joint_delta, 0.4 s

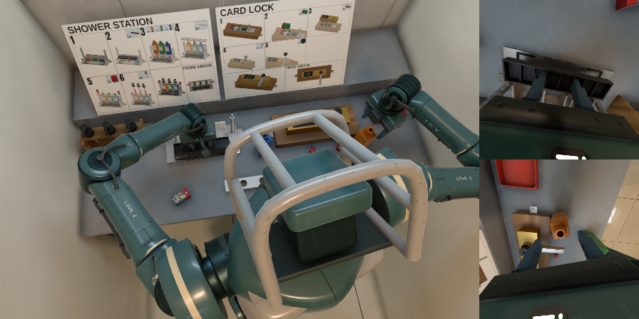R joints 114 119 -116 132 -103 95 105, 225 -454 168, 0 -2 -100, -100 1 0, 70. L joints 89 16 -116 88 -90 63 -127, 456 42 66, 1 -1 -100, 33 94 -1, 48. Torso joints 445. Base. Camera 15 126 1089, 31 -16 -94, -46 -89 0

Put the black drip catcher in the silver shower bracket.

L489496497485496494496482 B500500500
